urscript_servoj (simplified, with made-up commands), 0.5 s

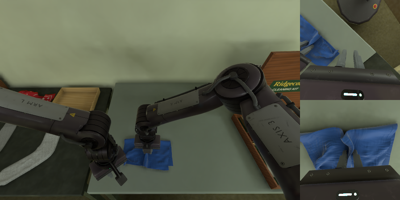R joints 93 -2 -131 83 -49 7 -1, 439 12 14, 0 0 -100, -4 -100 0, 16. L joints 105 35 -128 130 -59 -8 -145, 317 140 102, 0 0 -100, -60 80 0, 20. Torso joints 827. Base. Head 0 46. Camera 135 1 689, 70 0 -72, 0 -100 0
right: servoj([1.6203, -0.0268, -2.2847, 1.4507, -0.8618, 0.1259, -0.0220])
right: rq_move(217)
left: servoj([1.8389, 0.6086, -2.2393, 2.2672, -1.0345, -0.1421, -2.5248])
left: rq_move(209)
set_torso([0.827])
set_base([0.000, 0.000, 0.0000])
set_head([0.0014, 0.7985])

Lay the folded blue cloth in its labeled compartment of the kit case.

right: servoj([1.6097, -0.0294, -2.2926, 1.4402, -0.8551, 0.1285, -0.0332])
right: rq_move(239)
left: servoj([1.8402, 0.6092, -2.2385, 2.2662, -1.0351, -0.1392, -2.5260])
set_base([0.000, 0.000, 0.0004])
set_head([-0.0012, 0.7983])
